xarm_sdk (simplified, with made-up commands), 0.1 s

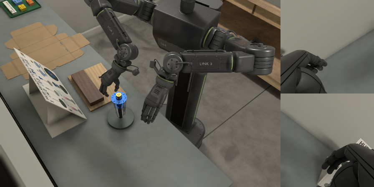R 514 -76 255, 0 0 -100, 93 -38 0, 31, tips 12 17 104, 20 61 105, 5 61 105, -8 34 55, -18 33 50. L 546 160 346, 0 0 -100, -100 0 0, 81, tips 13 10 103, 18 -89 104, 3 -90 105, -11 -90 102, -24 -88 86. Base. Camera 1061 493 1155, -52 -39 -76, -60 80 0
right.set_servo_cartesian([514.1, -76.4, 255.4, 180.0, 0.0, 67.8])
right.set_gripper_position(329)
right.move_thumb(12.3, 17.0, 104.1)
right.move_index(19.7, 60.8, 105.4)
right.move_middle(4.9, 60.8, 105.2)
right.move_ring(-8.4, 34.1, 55.3)
right.move_little(-18.0, 32.9, 50.1)
left.set_servo_cartesian([546.0, 159.9, 346.5, 179.8, 0.0, -89.9])
left.set_gripper_position(850)
left.move_thumb(12.6, 10.3, 103.3)
left.move_index(17.7, -89.0, 104.3)
left.move_middle(3.3, -89.5, 105.2)
left.move_ring(-10.5, -90.1, 102.1)
left.move_little(-23.7, -87.9, 85.7)
base.move(0.0, 0.0, 0.0)

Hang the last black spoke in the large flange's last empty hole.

right.set_servo_cartesian([508.2, -77.7, 257.1, 180.0, 0.0, 67.8])
right.set_gripper_position(344)
right.move_thumb(12.4, 15.7, 104.1)
right.move_index(19.7, 62.9, 105.4)
right.move_middle(4.9, 62.8, 105.1)
right.move_ring(-8.4, 34.3, 55.3)
right.move_little(-17.4, 32.8, 49.6)
left.set_servo_cartesian([546.2, 159.9, 346.3, 179.8, 0.0, -89.9])
